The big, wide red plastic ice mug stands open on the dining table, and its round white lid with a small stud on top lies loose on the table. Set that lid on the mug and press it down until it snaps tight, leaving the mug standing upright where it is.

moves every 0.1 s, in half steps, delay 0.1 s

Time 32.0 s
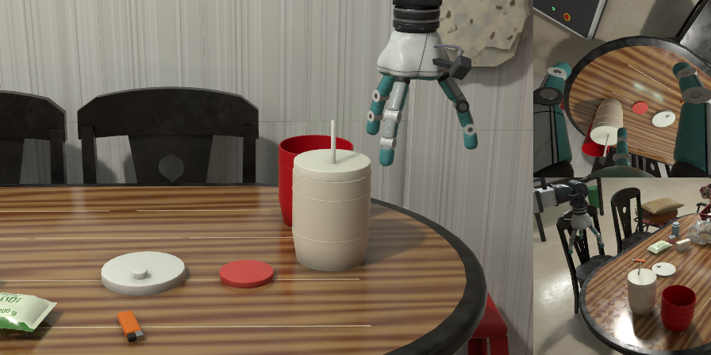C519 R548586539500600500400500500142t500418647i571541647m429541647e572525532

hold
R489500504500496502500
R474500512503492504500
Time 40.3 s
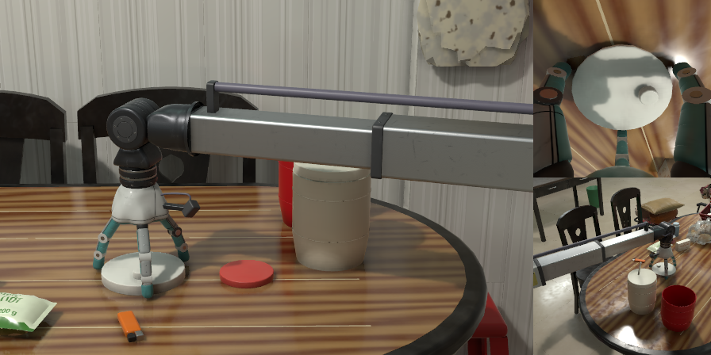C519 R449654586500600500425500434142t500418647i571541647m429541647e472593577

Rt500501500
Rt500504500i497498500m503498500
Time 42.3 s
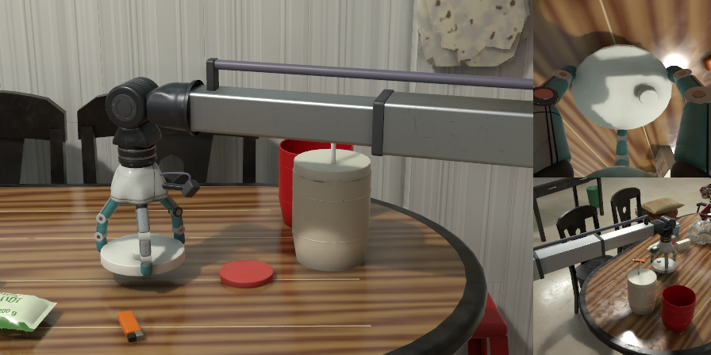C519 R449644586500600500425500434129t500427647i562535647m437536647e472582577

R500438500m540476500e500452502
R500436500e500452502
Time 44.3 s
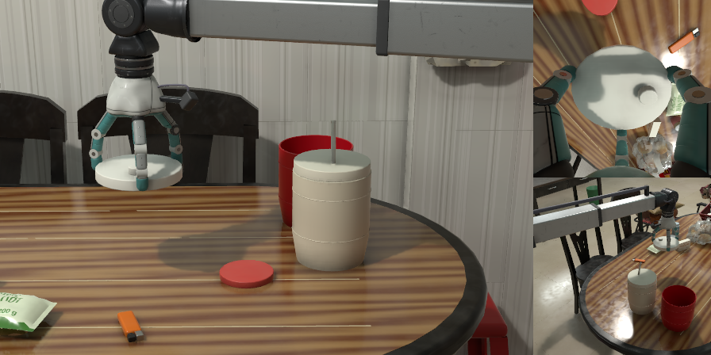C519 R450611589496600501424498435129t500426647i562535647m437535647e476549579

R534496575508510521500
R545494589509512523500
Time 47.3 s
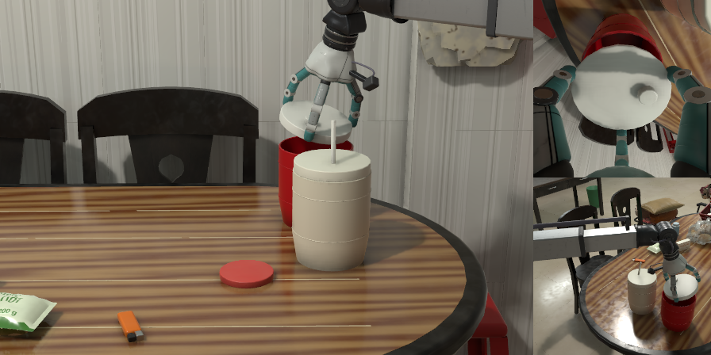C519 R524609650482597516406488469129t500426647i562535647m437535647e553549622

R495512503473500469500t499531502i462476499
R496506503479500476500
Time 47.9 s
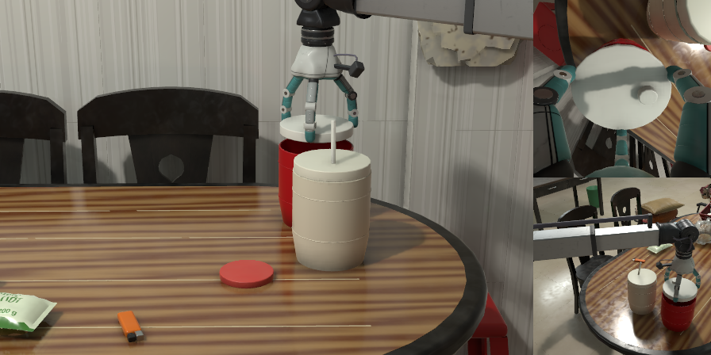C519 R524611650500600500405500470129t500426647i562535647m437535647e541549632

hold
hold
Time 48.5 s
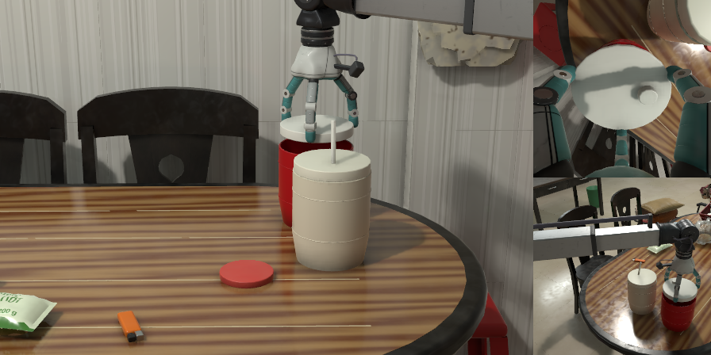C519 R524611650500600500405500470129t500426647i562535647m437535647e541550632

R500506500
R500506500
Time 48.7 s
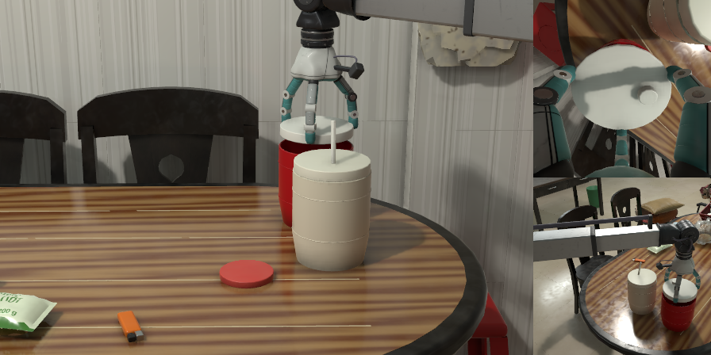C519 R524612650500600500405500470129t500426647i562535647m437535647e541550632

R500508500t499531502
R500508500t499531502
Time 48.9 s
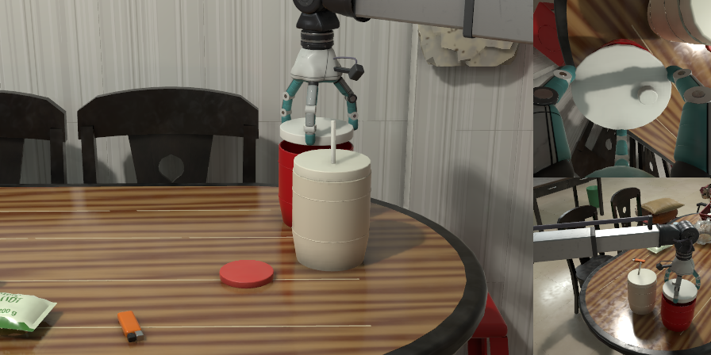C519 R524613650500600500405500470129t500426647i562535647m437535647e541551632

R500510500t499531502
R500510500t499531502
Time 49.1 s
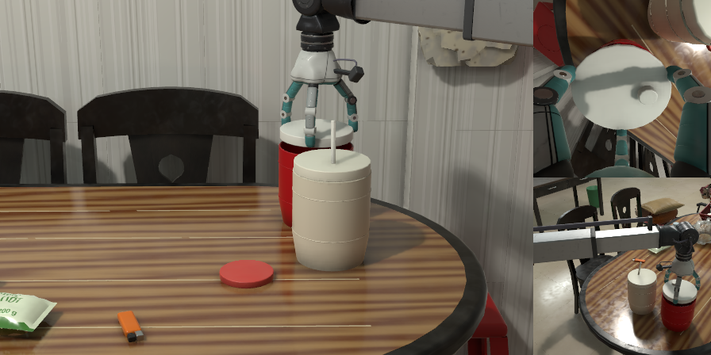C519 R524614650500600500405500470129t500426647i562535647m437535647e541552632

R502510500t499531502
R502510500t499531502
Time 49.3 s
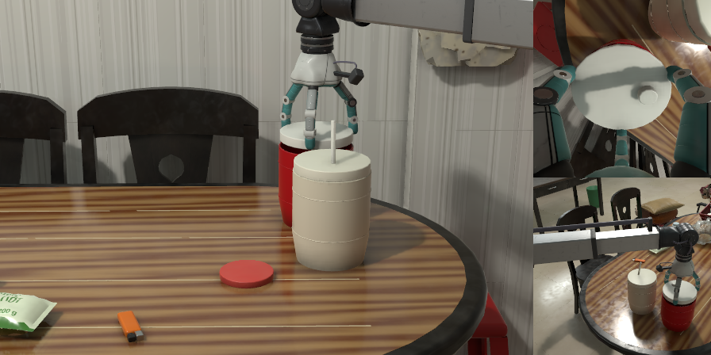C519 R524615650500600500405500470129t500426647i562535647m437535647e541553632

R500510500t499531502m540475499
R500512500t499531502
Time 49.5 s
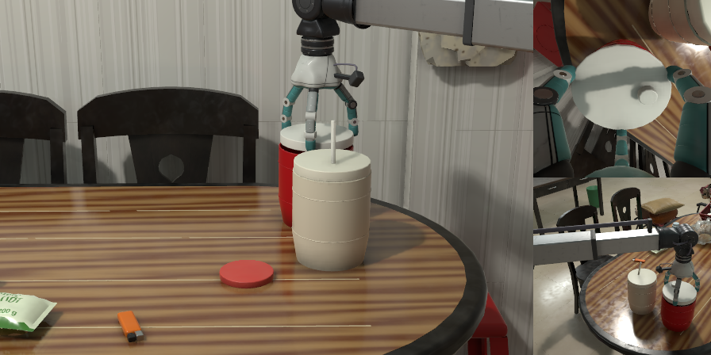C519 R524616650500600500405500470129t500426647i562535647m437535647e541554632

R500510500t499531502
R500510500t499531502
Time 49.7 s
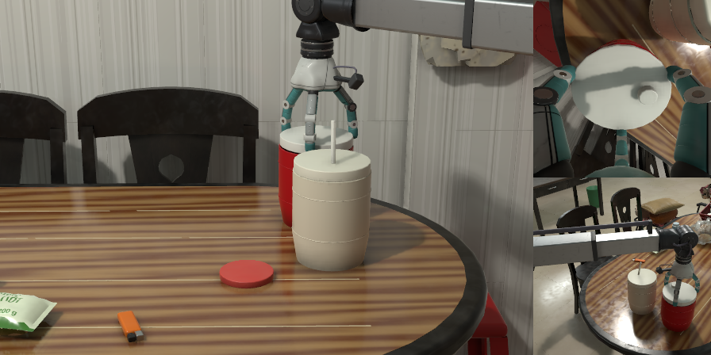C519 R524617650500600500405500470129t500426647i562535647m437535647e541555632

R500510500t499531503
R500512500t499531503
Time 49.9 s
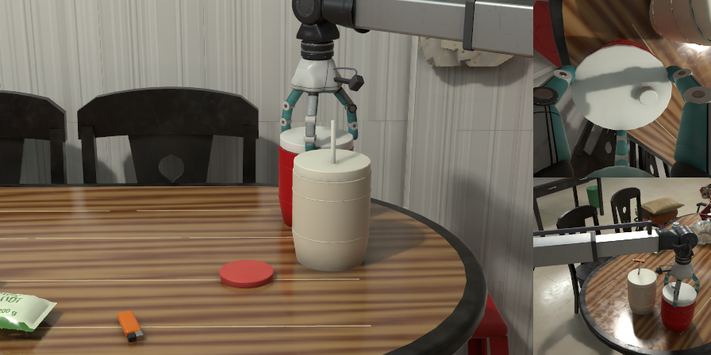C519 R524617650500600500405500470129t500426647i562535647m437535647e541556632

R498502502i460478500m541477500e500500500
hold
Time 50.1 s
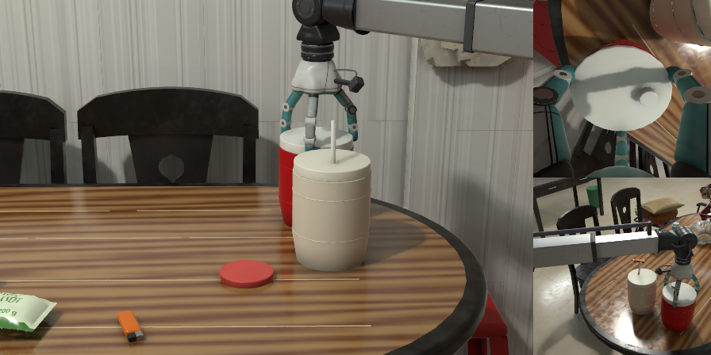C519 R524618649500600500405500469129t500426647i561535647m436536647e541557632

hold
hold
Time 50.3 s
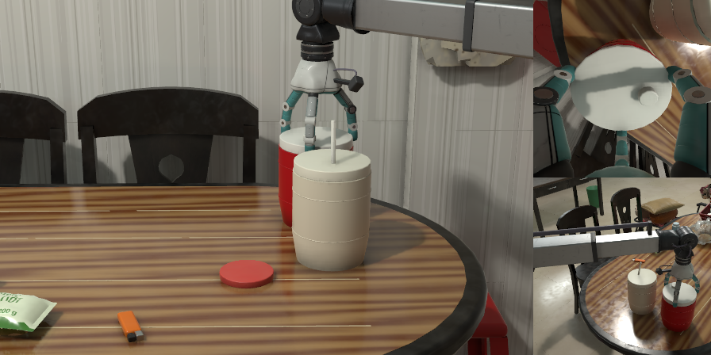C519 R524617650500600500405500470129t500427647i562535647m437536647e541556632

hold
R498502502500500500500
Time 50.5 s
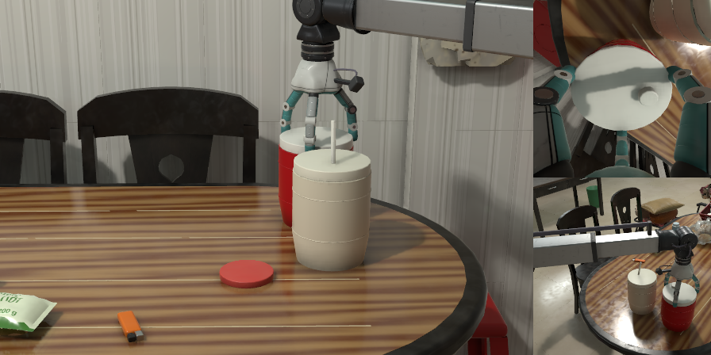C519 R524617650500600500405500470129t500427647i562535647m437536647e541556632

hold
hold
hold
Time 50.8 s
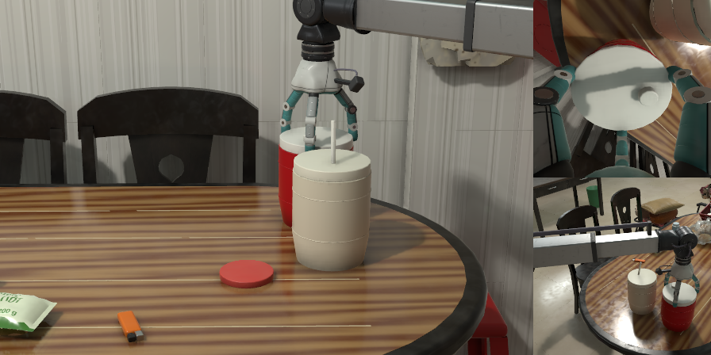C519 R524617650500600500405500470129t500426647i562535647m437536647e541556632

Rt500528503i462479500m539477500
Rt500513502i481490502m519489503
Rt500499500i500500501m500500501
Ri501500500m499500500
hold
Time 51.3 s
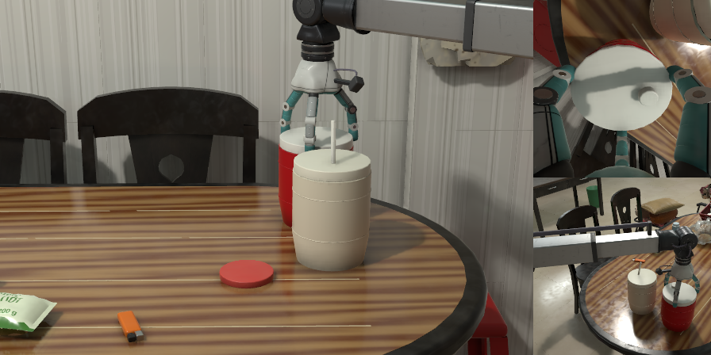C519 R524618650500600500405500470133t500424647i564536647m435537647e541556632

R498500500t500500501i500500501m500500501
Rm499501500
Rt500496500i504503500m496503500
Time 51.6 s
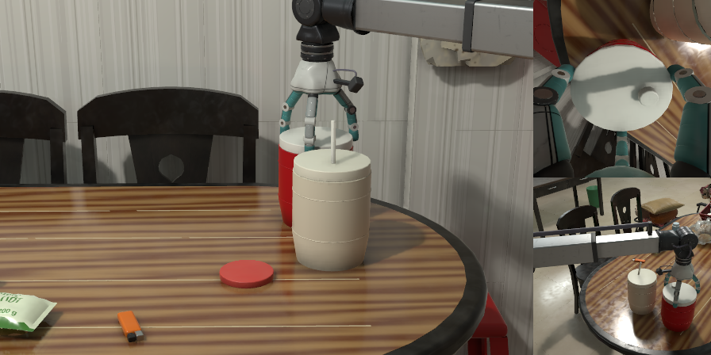C519 R524618650500600500405500470135t500423647i565536647m434537647e541556632

Rt500493499i505504499m495503499
Ri505504499
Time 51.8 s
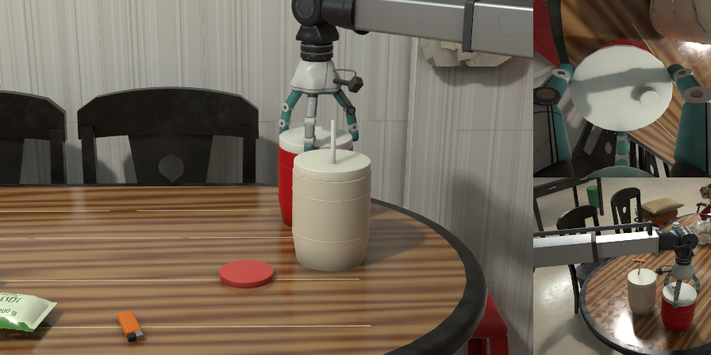C519 R523618650500600500405500470140t500421647i567538648m432539647e541556632

Rt500498500m498501500
R502496500t500501500
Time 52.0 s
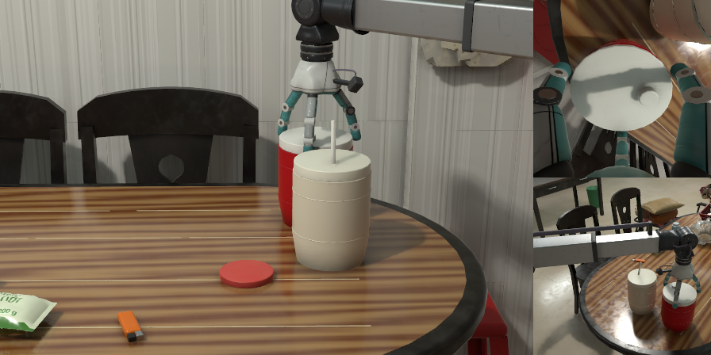C519 R523618650500600500405500470142t500417646i570541647m430541646e541556632

R502484500i501500500e498484500
R500466500e498468500
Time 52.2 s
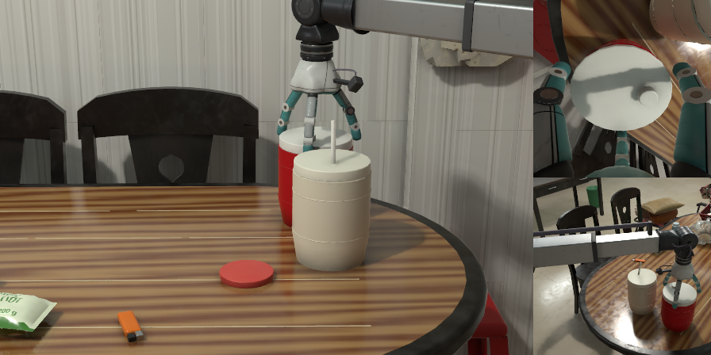C519 R524616650500600500405500470142t500418647i571541647m429541647e541555632

R500450500e498456500
R500440500e498450500
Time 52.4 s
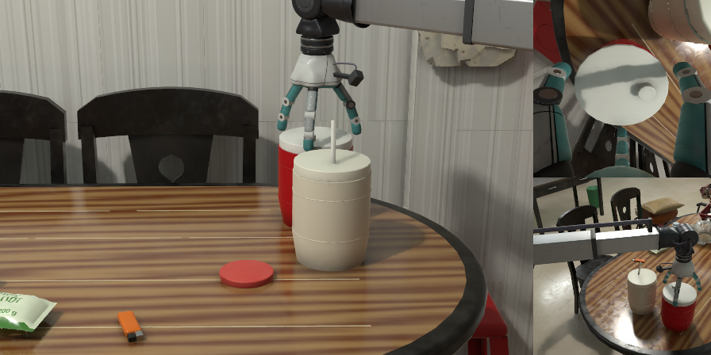C519 R523611650500600500405500470142t500418647i571541647m429541647e541551632

R500436500e498452500
R500438500e498452500
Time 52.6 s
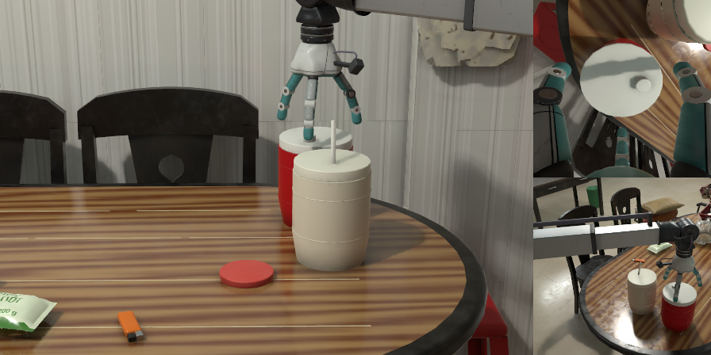C519 R523606650500600500405500470142t500418647i571541647m429541647e541545632

R500440500e498452500
R502444500e498452500
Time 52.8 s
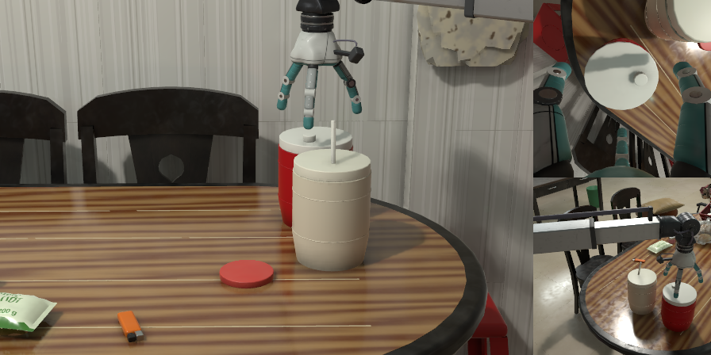C519 R523602650500600500405500470142t500418647i571541647m429541647e541540632

R500456500e498456500
R500474500
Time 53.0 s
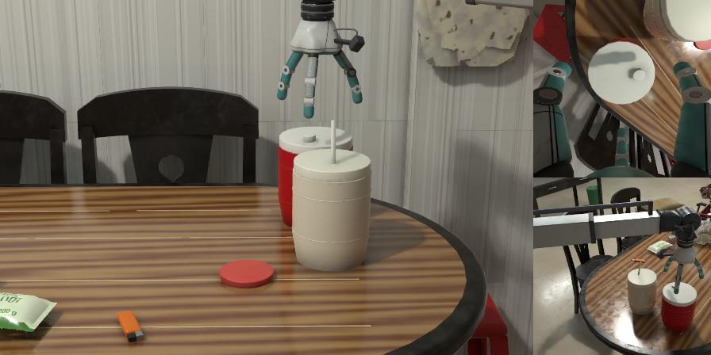C519 R523596650500600500405500470142t500418647i571541647m429541647e541536632

hold
hold
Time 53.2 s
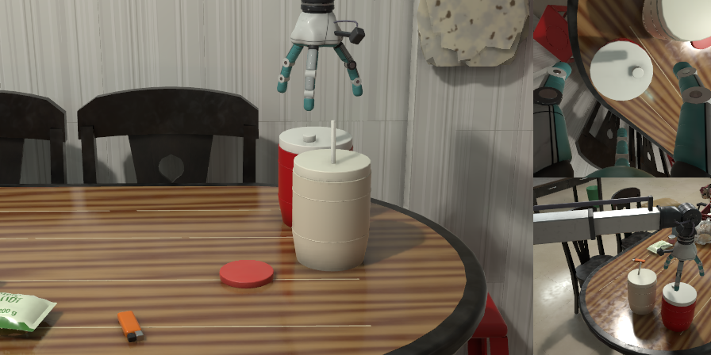C519 R523596650500600500405500470142t500418647i571541647m429541647e541535632

hold
hold
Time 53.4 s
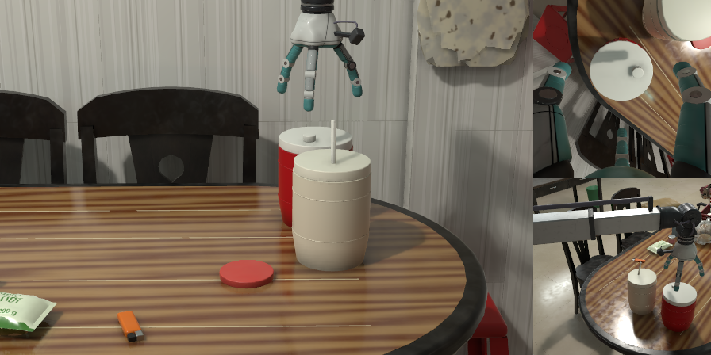C519 R523596650500600500405500470142t500418647i571541647m429541647e541535632

hold
hold
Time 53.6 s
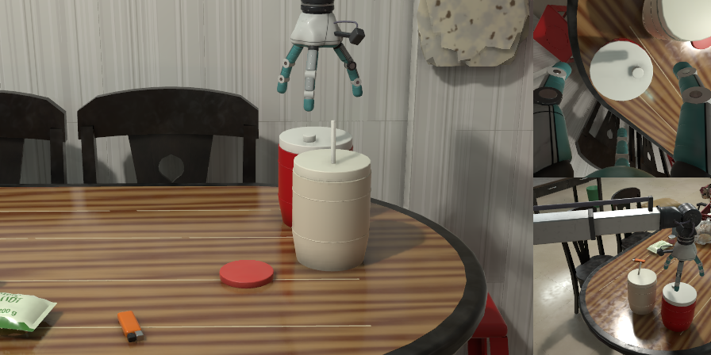C519 R523596650500600500405500470142t500418647i571541647m429541647e541535632

hold
hold
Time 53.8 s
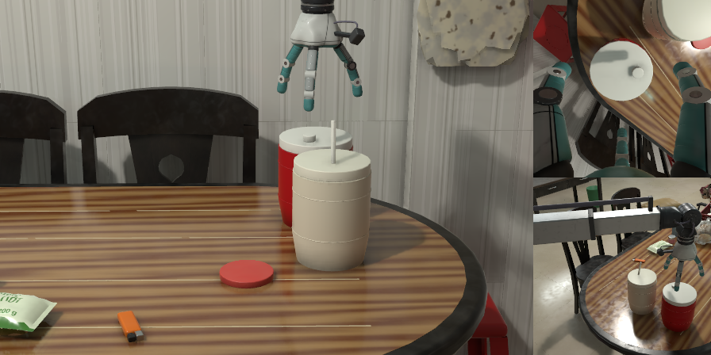C519 R523596650500600500405500470142t500418647i571541647m429541647e541535632

hold
hold
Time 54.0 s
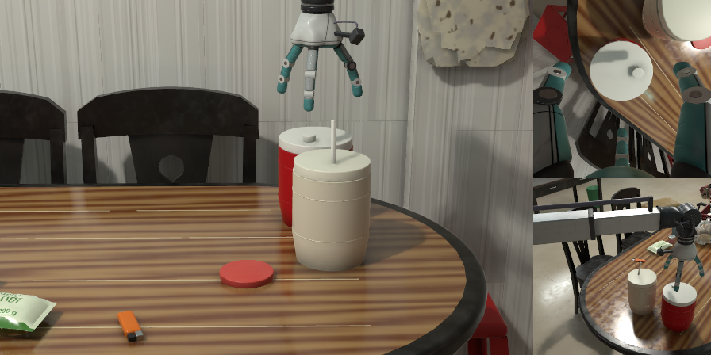C519 R523596650500600500405500470142t500418647i571541647m429541647e541535632

done
